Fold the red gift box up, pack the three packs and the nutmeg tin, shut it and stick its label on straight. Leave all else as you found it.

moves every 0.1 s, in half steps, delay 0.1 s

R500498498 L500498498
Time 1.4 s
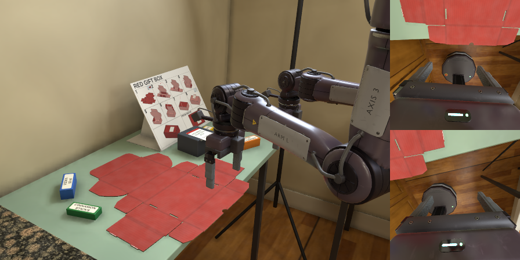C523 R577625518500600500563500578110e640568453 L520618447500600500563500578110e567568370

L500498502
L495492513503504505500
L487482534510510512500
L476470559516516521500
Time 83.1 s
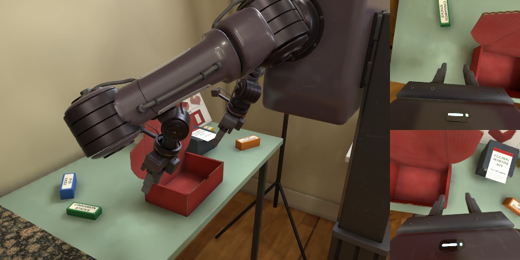C523 R521625522460589522528489595050e596530558 L468630451468593516542499591040e466550372

R559496513511468484500 L416514461490484476500
R559496513509466485500 L409512487490484476500
R557496513509468485500 L407510509492486480500
R559498511509468483500 L408508523493488482500e477500569
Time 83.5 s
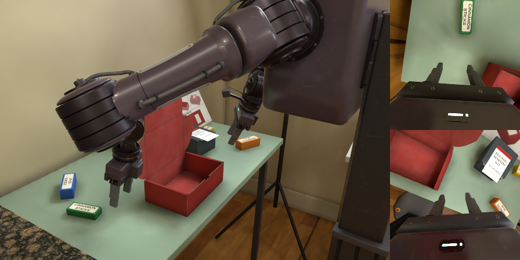C523 R533624524465592519501481598050e608526558 L449633445484599506530499595064e466545367

R553496510509472485500 L412504536494492489500
R539496508506478491500 L419500552497496495500
R524498505503486494500 L426510559
L430524558
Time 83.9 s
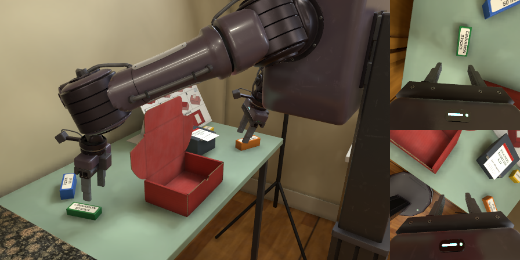C523 R543624526470594517480476595050e619523556 L430634454492600502525500597064e461546384

R504500499 L447544543
L472562521
L489558504
L499538496
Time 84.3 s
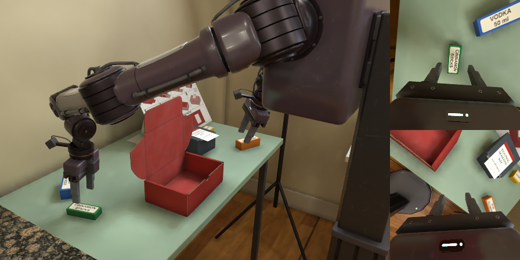C523 R544624527471594517479476595050e620523555 L420645463492600502525500597064e462548402

L503520496
L503510496
L502504498
hold
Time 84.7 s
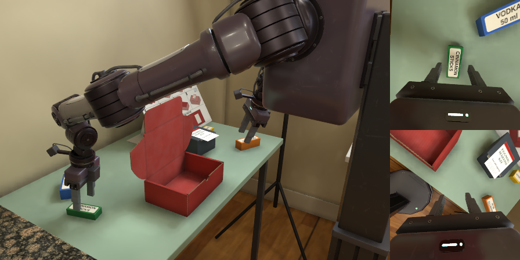C523 R544624527471594517479476595050e620523555 L420649463492600502525500597064e464551404

hold
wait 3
R502500498 L503498496
R504500499 L503498494
hold
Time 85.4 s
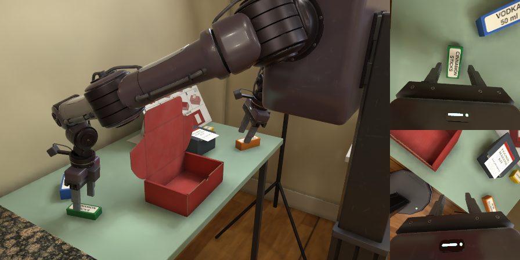C523 R544624527471594517479476595050e620523555 L420650463491600502525500597064e464551404

hold
hold
L498506498
R500498498 L496516497500502500500
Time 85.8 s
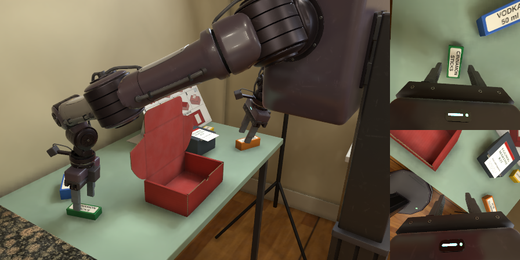C523 R544624527471594517479476595050e621523555 L420649462491600502525500597064e464551403

L497528495
L497534495500502500500
L498528498500502500500
L502518498
